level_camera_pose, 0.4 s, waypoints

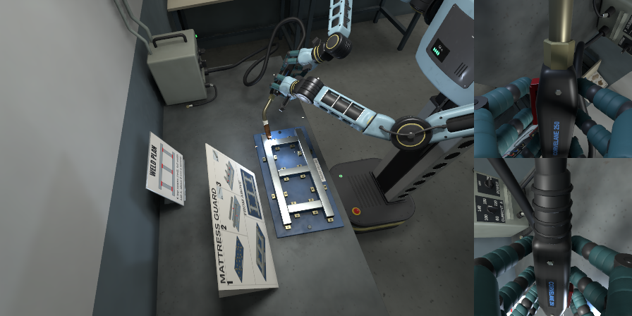R 151 632 830, -64 64 42, 69 72 -6, 29, tips 19 -22 130, 19 23 130, -19 22 130, -19 -23 131. L 110 670 765, -35 55 75, -74 -65 13, 39, tips 19 27 130, 19 -28 130, -19 -28 131, -19 27 130. Base. Camera 1668, -8 84 54, 100 9 0
R538658457436564542569572494029t500500500i500500500m500500500r500500500 L528668441465555575426435513039t500500500i500500500m500500500r500500500 B500500500

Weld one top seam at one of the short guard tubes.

R538657457434562542567574497014t499531485i501455473m501458477r501547461 L528667441465555576426434513024t500489497i500519495m500517495r500482495
